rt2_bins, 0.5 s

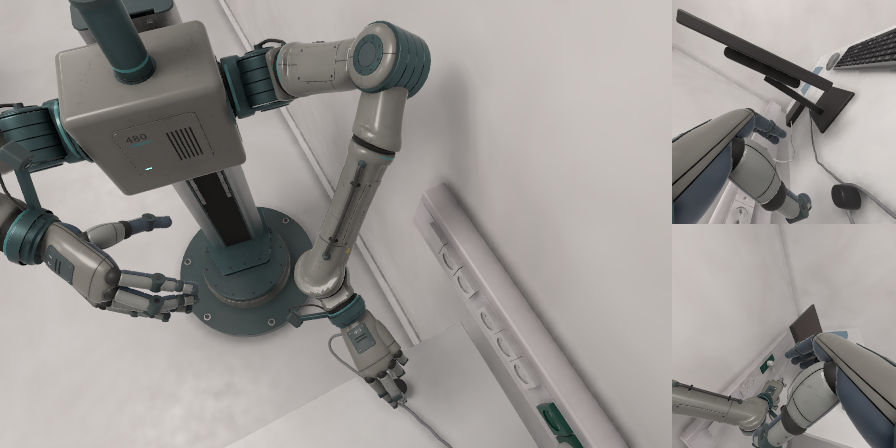R 423 16 1215, -6 83 -55, 97 18 17, 93, tips 15 -10 122, 21 103 119, 4 105 123, -13 105 119, -28 101 98. L 615 249 904, 38 34 -86, -91 -4 -42, 80, tips 15 0 122, 23 -94 122, 6 -95 123, -9 -32 78, -19 -32 71. Camera 665 139 1719, -40 14 -91, 32 95 0

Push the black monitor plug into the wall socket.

0 128 128 128 128 128 128 0 128 128 128 128 128 128 128 128 128 128 128 128 128 128 128 125 129 106 181 143 85 37 128 128 128 128 128 128 128 128 128 128 128 128 128 128 128
